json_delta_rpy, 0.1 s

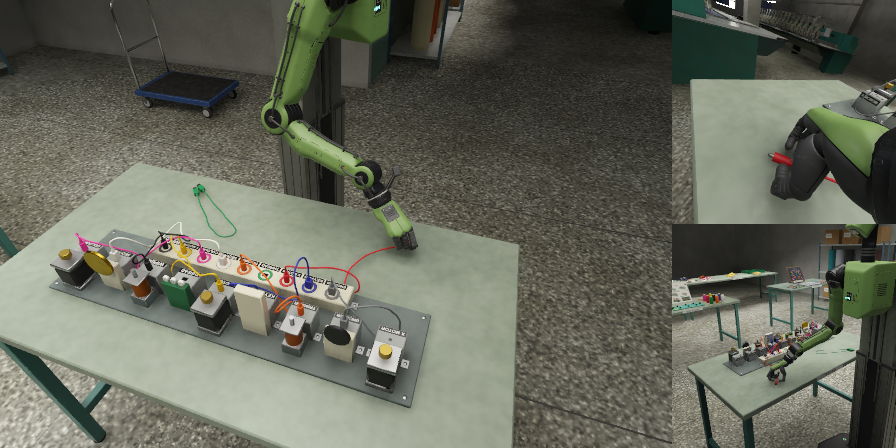R 393 -281 9, 21 23 -95, 82 -57 4, 14, tips 17 26 106, 17 67 108, 7 43 74, -10 40 66. Base. Camera 677 -1073 796, -41 63 -66, 84 54 -1

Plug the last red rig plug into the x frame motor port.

{"arm": {"position": {"x": 0.1, "y": 0.1, "z": -4.0}}}
